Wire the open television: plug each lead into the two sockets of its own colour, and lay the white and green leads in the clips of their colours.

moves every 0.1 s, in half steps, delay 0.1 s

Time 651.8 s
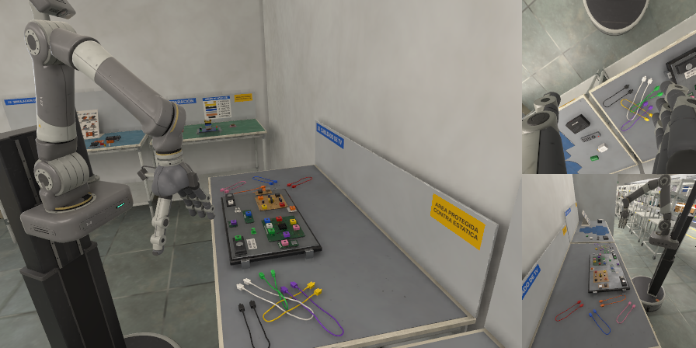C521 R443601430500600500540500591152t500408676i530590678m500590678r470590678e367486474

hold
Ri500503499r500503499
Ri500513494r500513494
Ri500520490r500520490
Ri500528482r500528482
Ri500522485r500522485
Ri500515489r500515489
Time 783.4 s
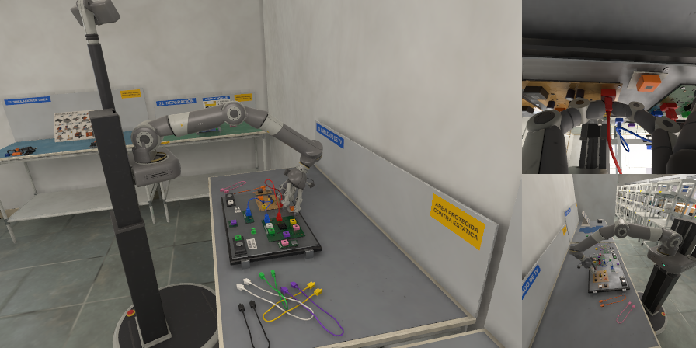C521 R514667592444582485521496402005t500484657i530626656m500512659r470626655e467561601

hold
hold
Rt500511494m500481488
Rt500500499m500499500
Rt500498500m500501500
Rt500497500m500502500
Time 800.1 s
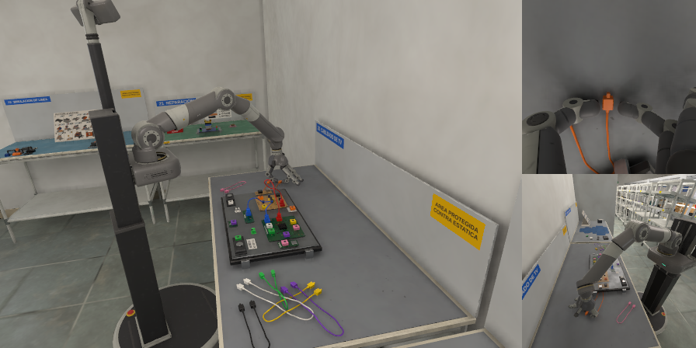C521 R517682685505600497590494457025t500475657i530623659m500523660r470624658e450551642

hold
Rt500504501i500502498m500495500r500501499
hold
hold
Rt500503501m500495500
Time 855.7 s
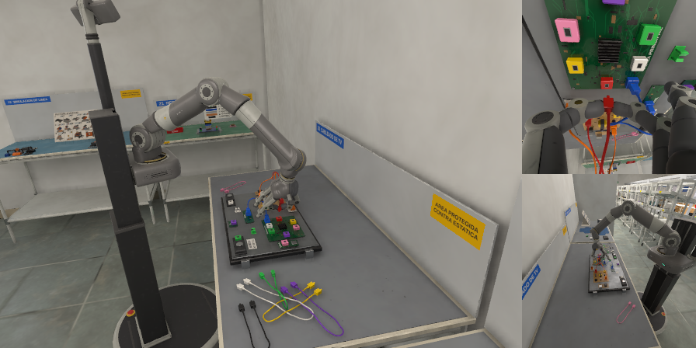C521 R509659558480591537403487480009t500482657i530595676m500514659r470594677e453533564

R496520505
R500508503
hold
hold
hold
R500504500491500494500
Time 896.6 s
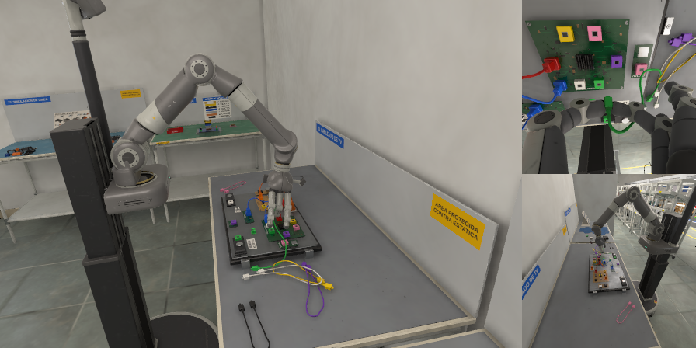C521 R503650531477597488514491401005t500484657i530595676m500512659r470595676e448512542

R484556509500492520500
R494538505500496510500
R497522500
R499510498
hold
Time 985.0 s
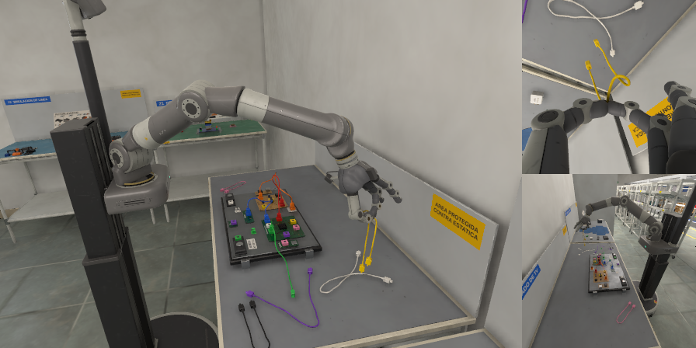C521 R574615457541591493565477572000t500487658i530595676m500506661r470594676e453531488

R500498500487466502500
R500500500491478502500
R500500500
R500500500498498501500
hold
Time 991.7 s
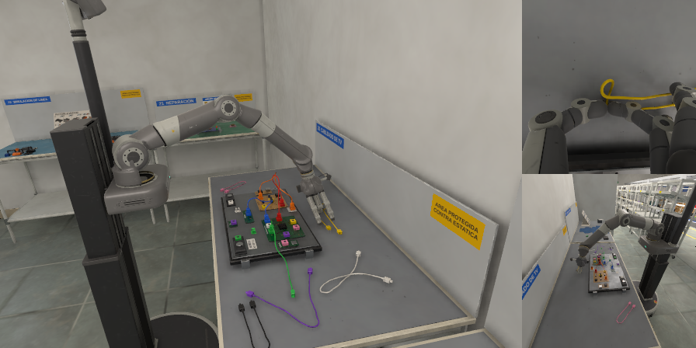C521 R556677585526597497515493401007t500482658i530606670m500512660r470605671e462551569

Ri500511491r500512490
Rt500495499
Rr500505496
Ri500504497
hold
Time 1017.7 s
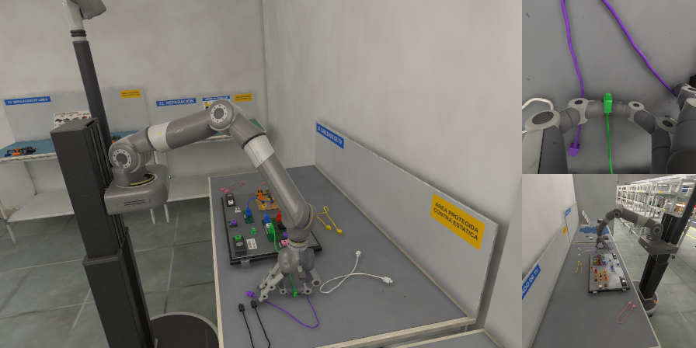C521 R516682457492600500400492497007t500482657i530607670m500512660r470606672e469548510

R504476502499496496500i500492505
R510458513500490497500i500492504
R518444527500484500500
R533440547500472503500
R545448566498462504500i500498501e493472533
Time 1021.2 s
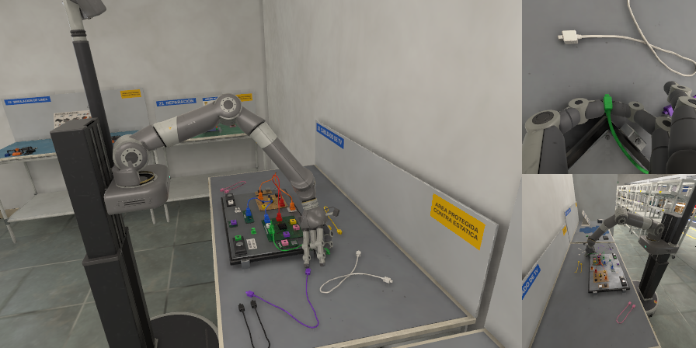C521 R550679505525589462443481420007t500482657i530595677m500512660r470602674e466550559

hold
R498486501t500511494i500504498m500481489r500508495
R497470500501498502500t500518489i500505497m500471479r500509494
R484452502505494506500t500522486i500503498m500466473r500508495
R468438504508492511500i500499500r500504497
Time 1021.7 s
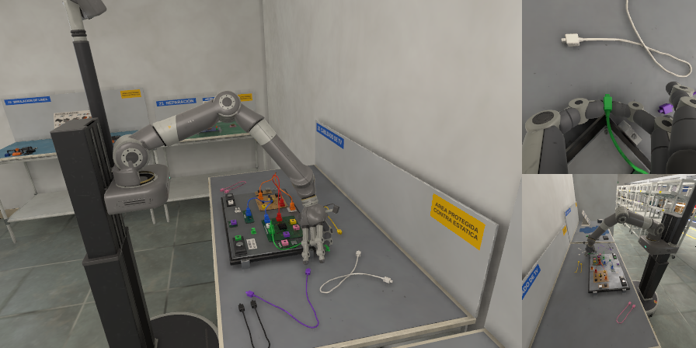C521 R549675505524590463445481419005t500482657i530598675m500511660r470606672e465547559

R448426507514488519500t500523486
R428420512519482528500t500522485i500497501e464398429
R418420514520480533500i500498501r500497502e458404429
R411422515520478533500m500466473r500494503e457418440
R406434518519476536500e458436451
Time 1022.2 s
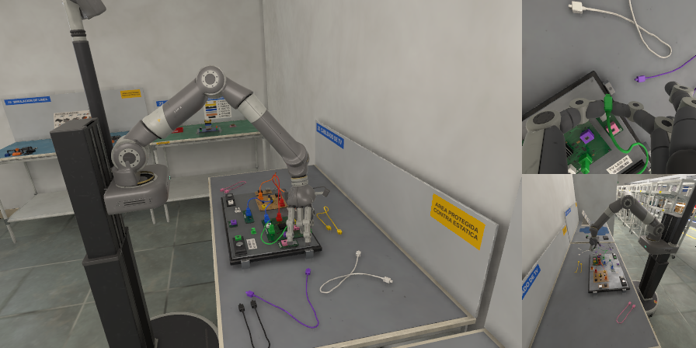C521 R531654509508597479462484409005t500483657i530596675m500511660r470607670e456523545

R401448522516476538500e465454464
R396468521515478539500i500499501r500495502
R390484523513478540500r500494503
R385494524511476542500
R385500527509474541500r500495502
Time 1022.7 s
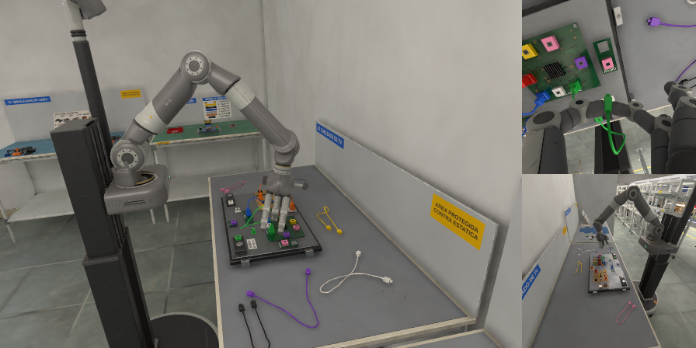C521 R501644515478597491488488401005t500483657i530595676m500511660r470598675e446510537

R387512526504474542500
R391524528501474542500
R405538524502478539500
R423550518500482533500
R447554513498486524500
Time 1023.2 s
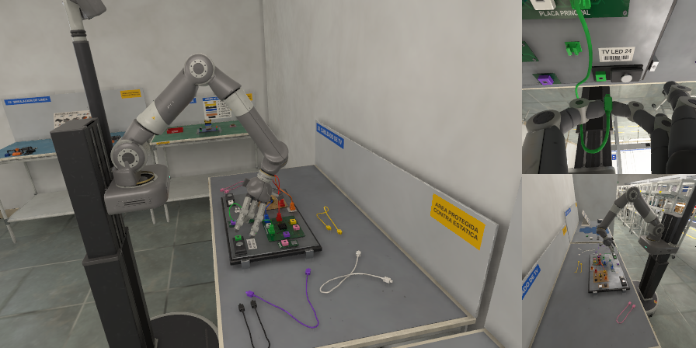C521 R472650522448584486514493401005t500483657i530594677m500511660r470594676e448512541

R469548509499490516500
R485534504
R494520499
R500508500
hold
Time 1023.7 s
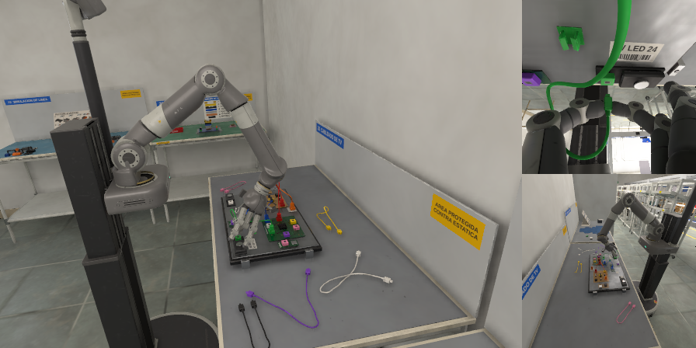C521 R466660523441579482521494402005t500483657i530594677m500511660r470594676e455521544

R500500500
hold
hold
hold
Rt500522485i500516491r500515492
Ri500521487r500521488
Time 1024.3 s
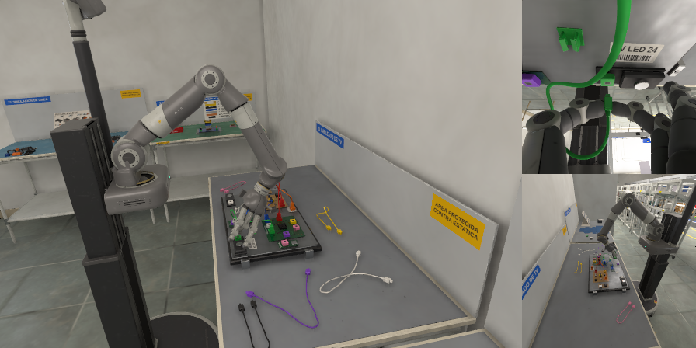C521 R466660523441579482521494402005t500483657i530595677m500511660r470594676e455521544

Ri500521487r500521487
Ri500518487r500518487
Ri500513490r500513490
Ri500509492r500509493
Rr500505496
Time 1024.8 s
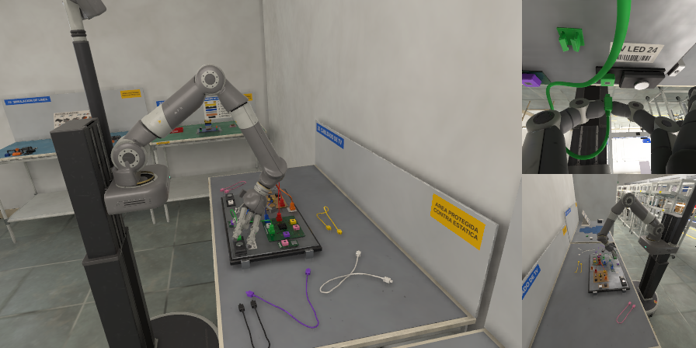C521 R466660523441579482521494402005t500483657i530623658m500511660r470623658e455521544

hold
hold
R502516499503500500500
R503530500504498499500
R502526499
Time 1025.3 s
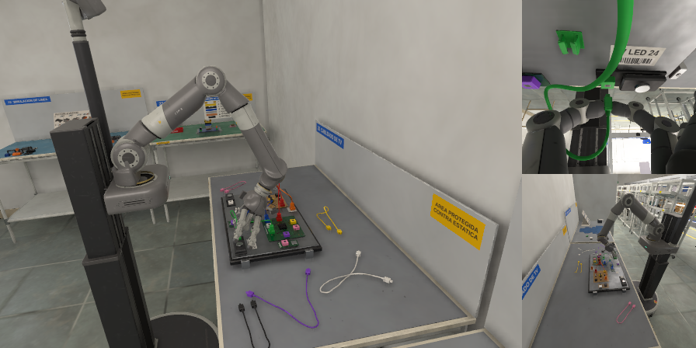C521 R466662523441579483521495402005t500483657i530626655m500511660r470626656e456522544

R499512498502500499500
R497506500
R497504500
R497506500
hold
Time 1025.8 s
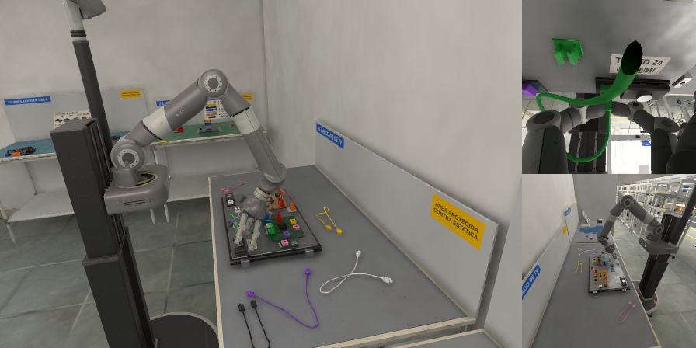C521 R466665523442580484522496402005t500483657i530626655m500511660r470626656e457525543

R500504500
R500504500
R500504500
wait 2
R497516500
R494526499
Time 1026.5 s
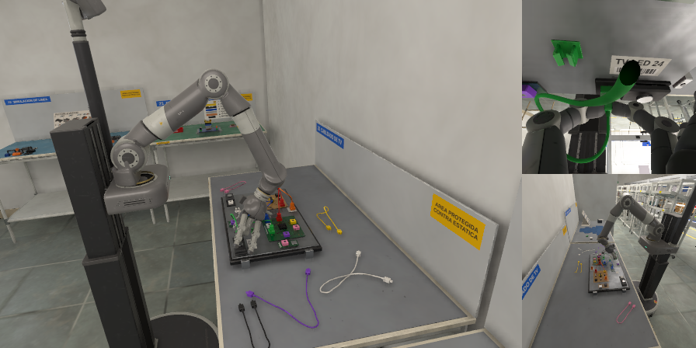C521 R466666523442580484522496402005t500483657i530626655m500512660r470626656e458525543

R494522499
hold
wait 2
R497510500
R499506498
R500502500
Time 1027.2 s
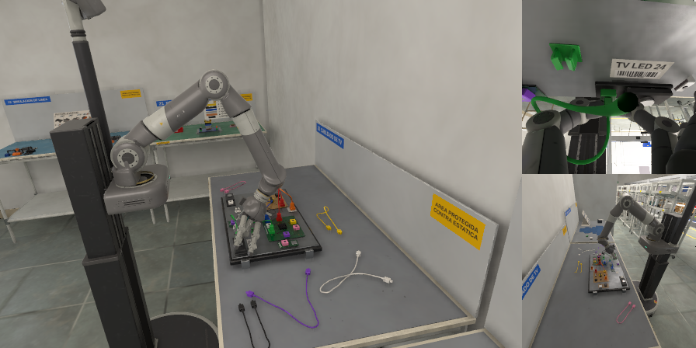C521 R466667523442580484521496402005t500483657i530626655m500512659r470626656e458526543

R500498500
R500496500
hold
R500498500
hold
Rt500517489m500473481
Rt500506497m500489495
Rt500499500m500500501
Rt500498500m500502500
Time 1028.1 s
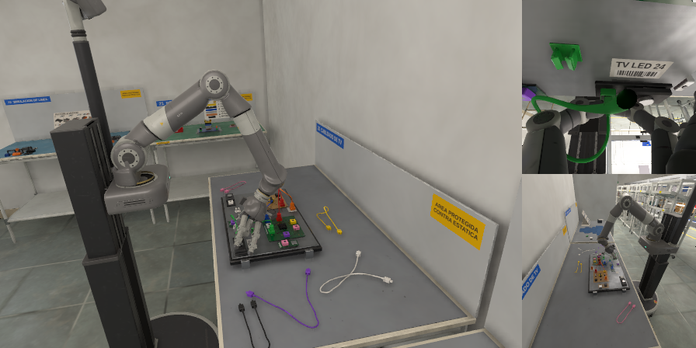C521 R466667523442580484522496402006t500483658i530626655m500512660r470626656e458526544

Rt500497499m500503499
Rt500496499m500503499
Rt500491501i500499501m500510500
Rt500493500m500509500r500499501
Rt500497501m500507500
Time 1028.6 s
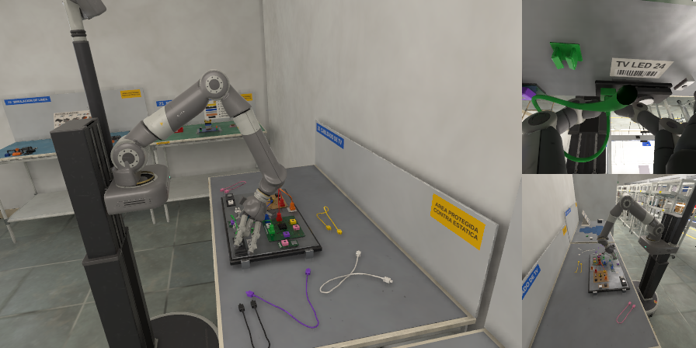C521 R466667523442580484522496402020t500476658i530626655m500519660r470626656e458526544

Ri500499501m500502500
hold
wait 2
R510488503
R519476506
R526462505500502500500
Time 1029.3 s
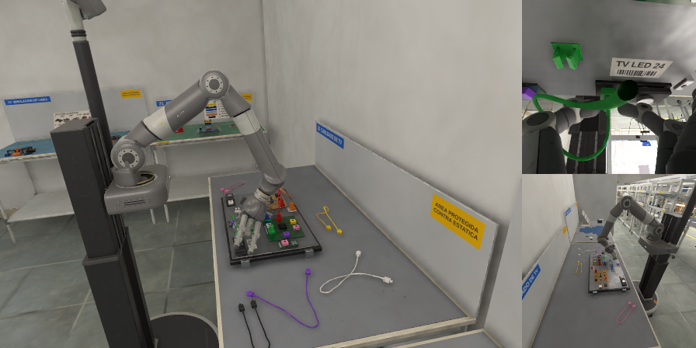C521 R467666523442580484522496402025t500475658i530625657m500523660r470625657e458525544

R528454504500506497500
R526456501501518494500e486474475
R518466497502532493500
R508478491502546489500
R502490489499558486500
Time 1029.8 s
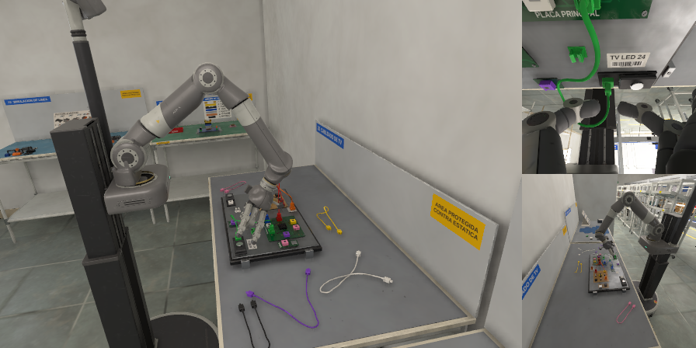C521 R473655524444582492508496400025t500475658i530625657m500523660r470625657e454519539

R499494488498564484500
R499496488495566484500
R497496490494566485500
R496496488491564484500
R497496490489564486500
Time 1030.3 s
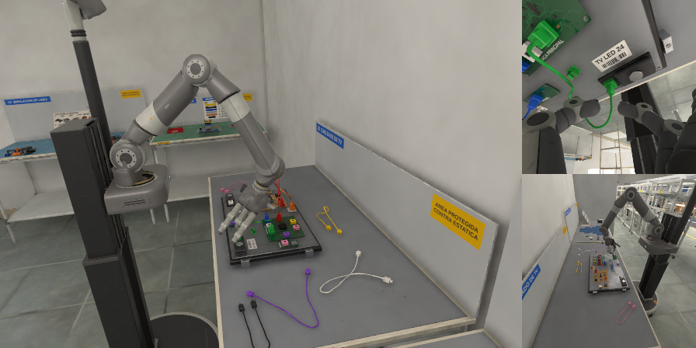C521 R474654522460590519449495414025t500475658i530625657m500523660r470625657e448511531

R497496490488564487500
R497496492486564491500
R497496492484564492500
R498498494485560494500
R498498494486554495500
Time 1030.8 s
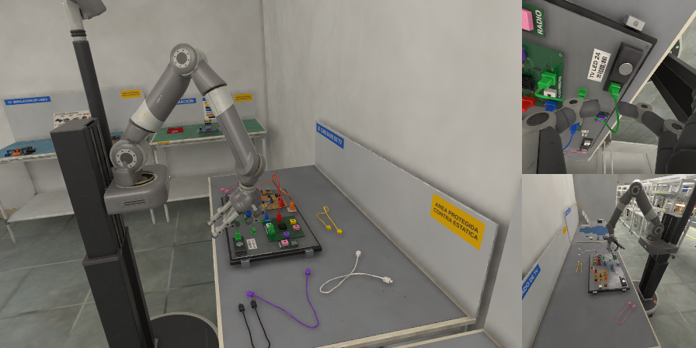C521 R473653519485596524408495461025t500475658i530625657m500523660r470625657e440503532

R499498496489540498500
R499498498492526499500
hold
R500500500500502500500
hold
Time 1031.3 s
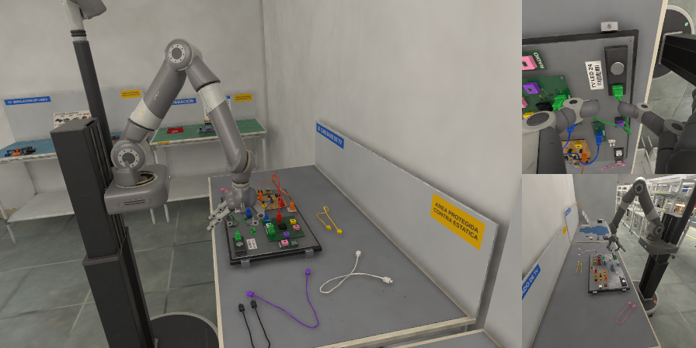C521 R473652518494598519400495495025t500475658i530625657m500523660r470625657e436501536

hold
R498466501500494500500
R498430501500488500500
R498410504500482500500
R498406507501476502500
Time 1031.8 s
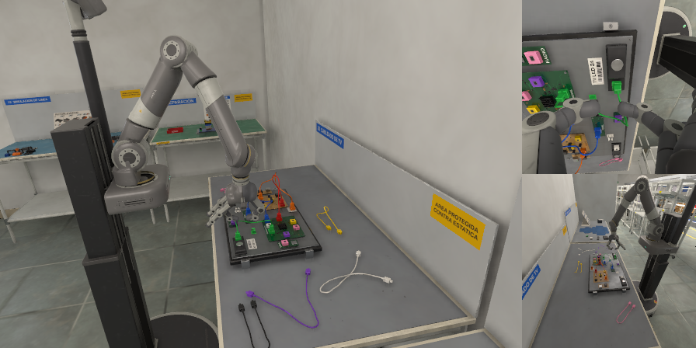C521 R473645518494598519401495490025t500475658i530624657m500523660r470625657e430497536

R497418512502466503500
R494440519504456502500
R493466528505446504500
R491484534504438505500
R491496537504434505500
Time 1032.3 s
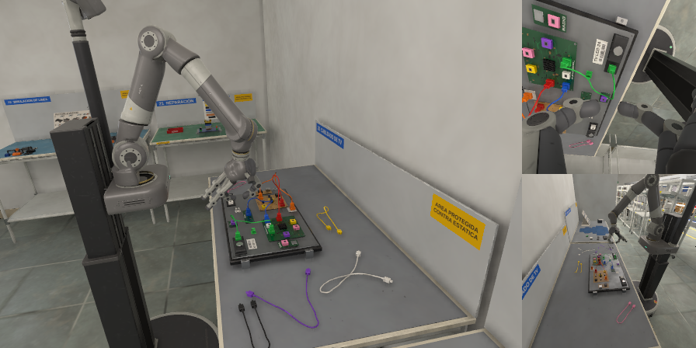C521 R472626523486597518411495456025t500475658i530624657m500523660r470625657e416489536

R490498540504432505500
R487500540504434505500
R487500540502434506500
R487500540502432506500
R487502540500434507500
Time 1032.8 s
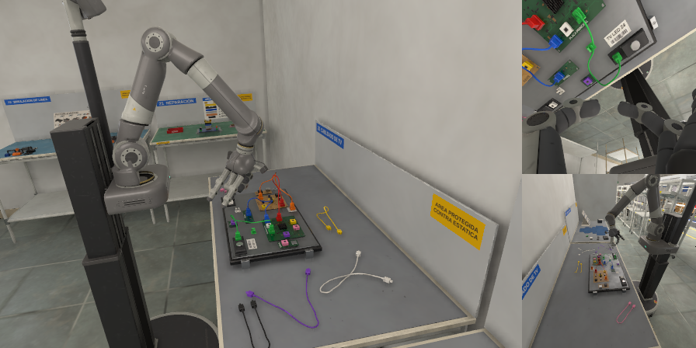C521 R468625533473596507456494410025t500475658i530624657m500523660r470625657e417490539

R489506538500436507500
R489514536499438506500
R490534530499448506500
R493556523500458503500
R496578515501468502500e548530524
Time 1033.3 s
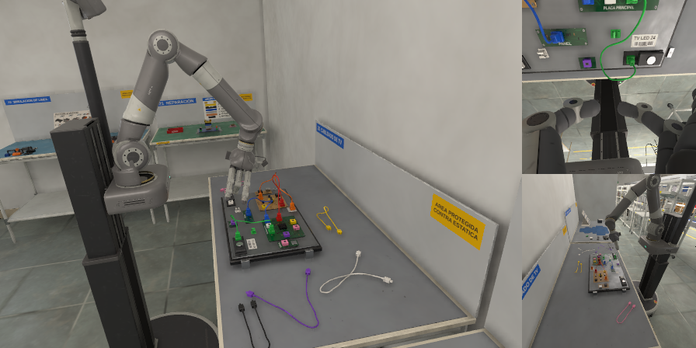C521 R465629543469594489515493401025t500475658i530624657m500523660r470625657e419492546

R498592507500478500500e559540525
R500586503500486500500e554542525
R500570503500492500500
R498546501
R500524500
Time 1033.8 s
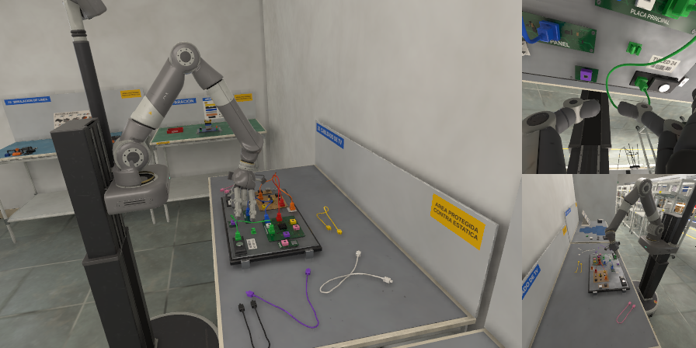C521 R465651545470593482535493407025t500475658i530624657m500523660r470625657e434503553

R500508500
R500502500
hold
R499500498500498500500
hold
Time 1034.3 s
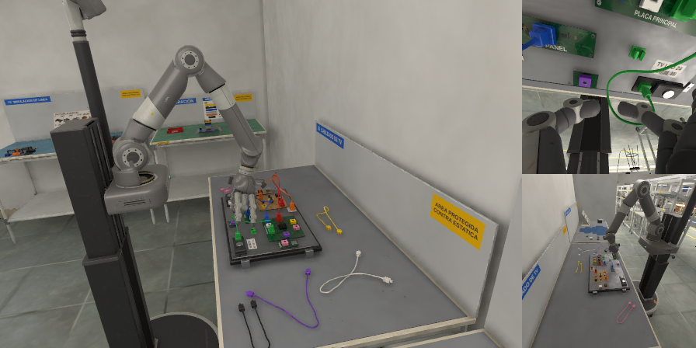C521 R465655545470594482535493407025t500475658i530624657m500523660r470625657e436505554

R500502500
R501522502500492500500
R500540500500486500500
R500540500500490500500
R500528500
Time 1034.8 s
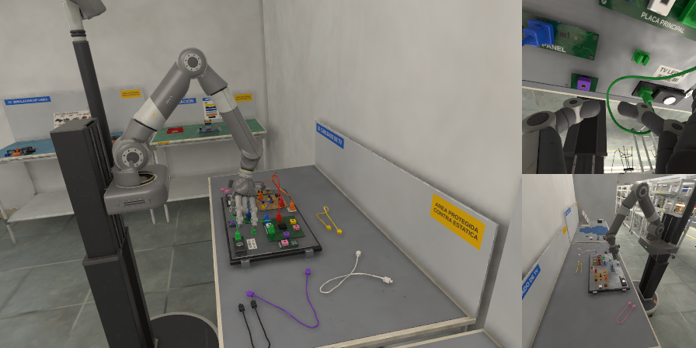C521 R465659545471594480541493409025t500475658i530624657m500523660r470625657e438507555

R500518500
R500512500
R500506500
hold
hold
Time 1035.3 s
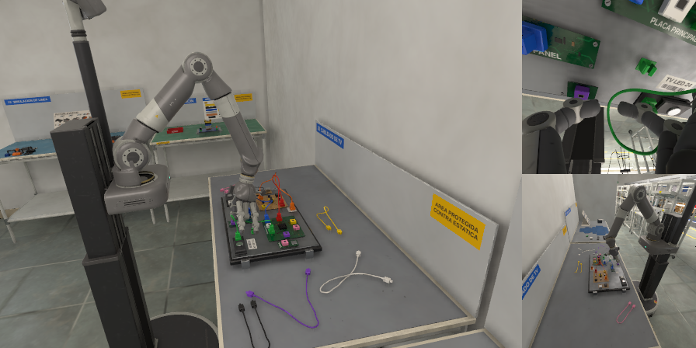C521 R465665545472594480543493410025t500475658i530624657m500523660r470625657e441511557

hold
Rt500505500m500496500
Rt500506500m500495500
Rm500495500
Rt500504500m500495500
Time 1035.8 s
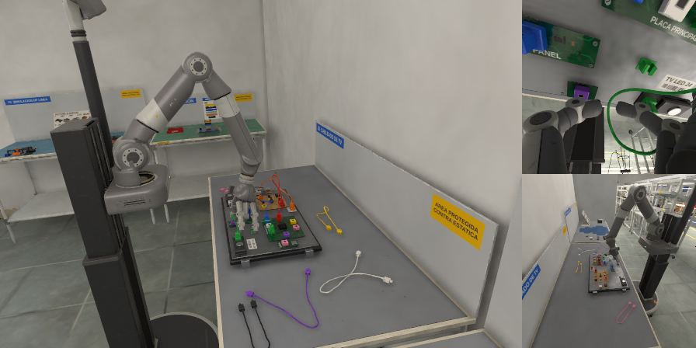C521 R465664545472594480542493410018t500479658i530624657m500520660r470625657e441511557

Rt500503500m500495500
Rt500503500m500495500
Rt500504500m500495500
Rt500504499m500495500
Rt500504499m500495500
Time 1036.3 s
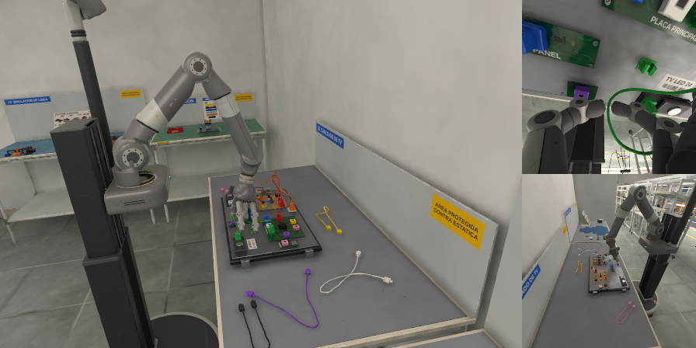C521 R465664545472594480542493410007t500483659i530624657m500513660r470625657e441511557

Rt500504499m500495500
Rt500504500m500495500
Rt500505500m500494500
Rt500502499m500497499
Rt500503498i500499502m500494497r500498502
Rt500506496i500496504m500490494r500494505
Rt500508495i500493506m500488493r500493506
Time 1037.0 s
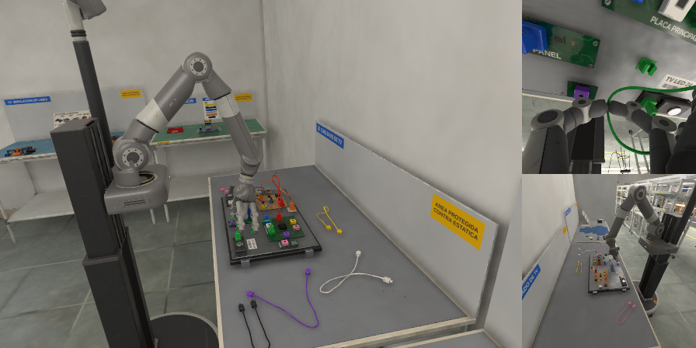C521 R465664545472594480542493410000t500486659i530625657m500508661r470625657e441511557

Ri500493506r500493506
Ri500492506r500492506
Ri500492506r500492506
Ri500492506r500492506
Ri500492505r500492505
